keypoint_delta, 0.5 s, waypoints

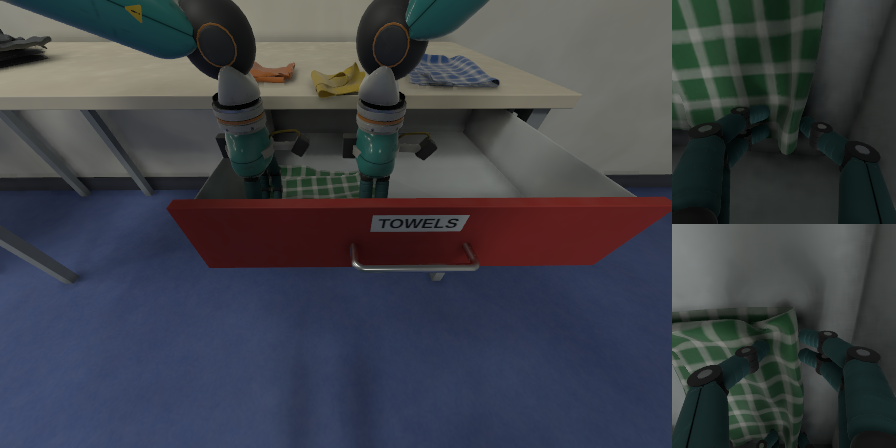R 54 267 303, -1 100 3, 1 3 -100, 29, tips 0 -24 145, 12 23 146, -12 22 146. L -121 267 305, 0 100 4, 1 4 -100, 29, tips 0 24 146, 12 -23 147, -12 -23 147. Base. Head 0 46. Camera 945, 0 72 70, 100 0 0

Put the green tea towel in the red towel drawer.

R528353516500501498500498488t500500500i500500500m500500500 L510355518514498488485501493t500501500i500500500m500499500 B500500500
